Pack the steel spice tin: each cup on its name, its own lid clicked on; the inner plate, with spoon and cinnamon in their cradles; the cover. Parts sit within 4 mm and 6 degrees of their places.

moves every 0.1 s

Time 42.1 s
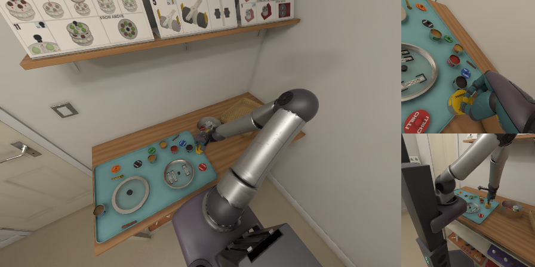C550 R497679373500600500421500561003t516533624i517558625m506545563r490543556l478542550e563558322

R519482558t500510497i501489496e494502507
R521484566e494508514
R522488570500500500500e496515520
R523493572
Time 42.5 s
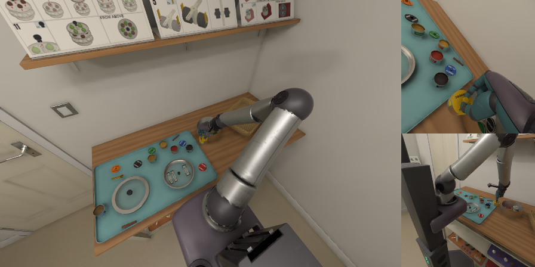C550 R503674389500600500421500561003t515533624i516558625m506545563r490543556l478542550e562560325

R523497572
R523499572
R523500571
R522500566
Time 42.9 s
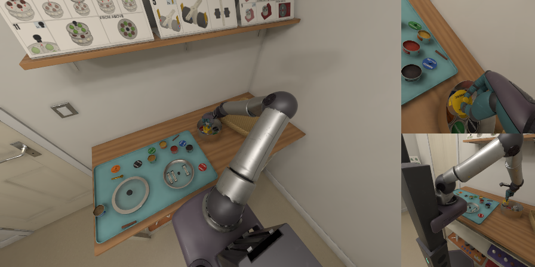C550 R511673414500600499421500561003t515533624i516558625m506545563r490543556l478542550e560569334

R519500557
R513500538
R507499520
hold
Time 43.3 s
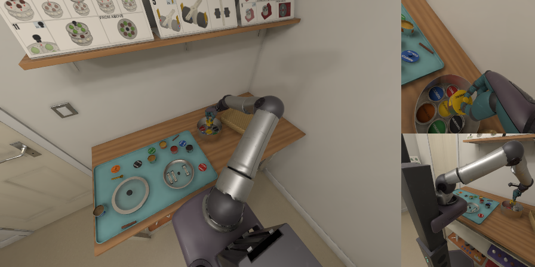C550 R516674429500600499421500561003t515533624i516558625m506545563r490543556l478542550e558578341

hold
hold
hold
R499513499
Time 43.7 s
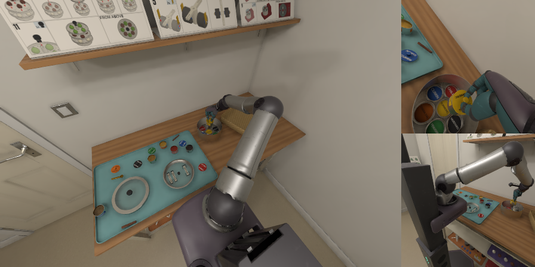C550 R516674430500600500421500561003t515533624i516558625m506545563r490543556l478542550e558578341

R498528499
R498544499
R499550499
R500546499
